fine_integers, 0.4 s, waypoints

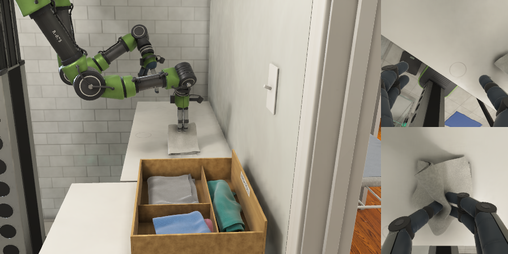R 565 -2 94, 0 0 -100, 10 -99 0, 2, tips 0 -10 144, 12 9 146, -12 8 145. L 431 258 198, 0 0 -100, 53 -85 0, 110, tips 0 64 145, 12 -63 146, -12 -63 147. Base. Camera 494 -1484 602, 7 94 -32, 100 -7 1
56517,-152,9368,31359,1582,53,174,0,-1027,14413,1152,874,14598,-1151,839,14544,43071,25797,19795,30191,8661,38,10995,0,6389,14526,1151,-6309,14642,-1151,-6325,14653,0,0,0

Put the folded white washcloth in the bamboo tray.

56118,-486,15893,31396,391,15,0,0,1928,12556,1151,-1501,13390,-1151,-1416,13349,43102,25788,19772,30192,8661,37,11005,0,6417,14520,1151,-6310,14624,-1152,-6296,14603,2,3,2
